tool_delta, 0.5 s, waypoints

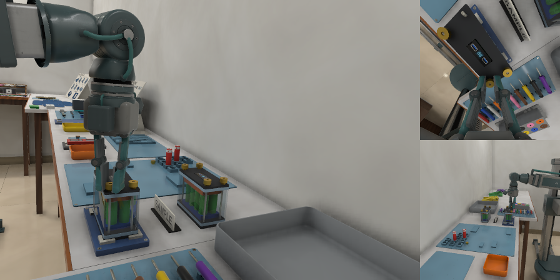R -148 172 454, 0 100 0, 100 0 -10, 14. Base. Camera 1086, 2 19 98, 100 -9 0

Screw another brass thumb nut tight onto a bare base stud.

R500500499500500501515 B500500500
